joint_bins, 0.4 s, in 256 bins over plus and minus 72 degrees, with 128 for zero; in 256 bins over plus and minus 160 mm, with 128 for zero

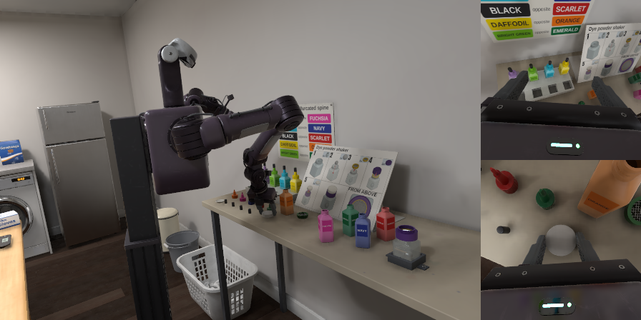R joints 100 -2 -123 105 -42 -20 -34, 394 116 26, 30 30 -91, 71 -70 0, 51. L joints 87 119 -52 144 -60 8 -53, 409 358 364, 79 -10 -61, -6 -99 9, 110. Torso joints 750. Base. Camera -37 -1143 509, 25 95 -18, 96 -27 -9

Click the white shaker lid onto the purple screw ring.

143 149 132 144 118 137 140 97 128 128 129 128 128 128 128 255 127 128 128 128
